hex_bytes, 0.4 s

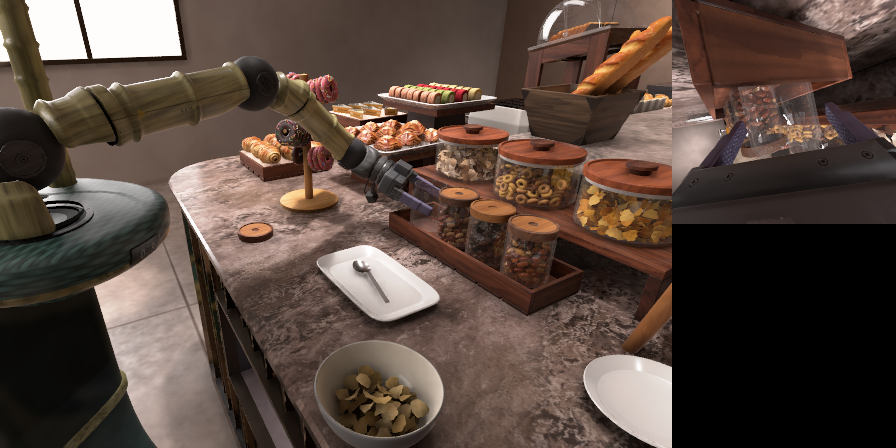R 219 356 907, 83 42 -36, 40 0 92, 110. Camera 438, -1 41 91, 100 1 0

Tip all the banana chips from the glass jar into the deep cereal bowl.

8058096E67267E8799012
